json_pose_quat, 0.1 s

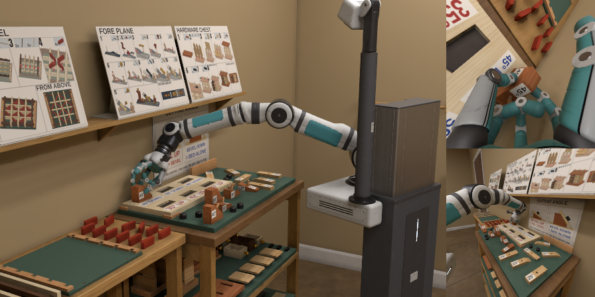R 555 664 900, -14 69 -71, 96 27 7, 33, tips 0 -23 147, 110 -35 131, 15 21 147, -14 21 146, 20 7 93. Base. Camera -1106 1687 1473, 74 -63 -22, -65 -76 0
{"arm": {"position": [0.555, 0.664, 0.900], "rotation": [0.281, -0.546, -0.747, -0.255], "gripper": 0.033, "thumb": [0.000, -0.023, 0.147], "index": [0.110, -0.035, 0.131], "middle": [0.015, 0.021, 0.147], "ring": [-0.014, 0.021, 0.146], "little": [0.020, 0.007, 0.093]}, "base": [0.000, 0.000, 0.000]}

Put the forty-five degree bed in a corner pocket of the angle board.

{"arm": {"rotation": [0.281, -0.546, -0.747, -0.256], "thumb": [0.000, -0.033, 0.147], "index": [0.111, -0.036, 0.129], "middle": [0.018, 0.025, 0.147], "ring": [-0.017, 0.025, 0.146], "little": [0.020, 0.007, 0.094]}}
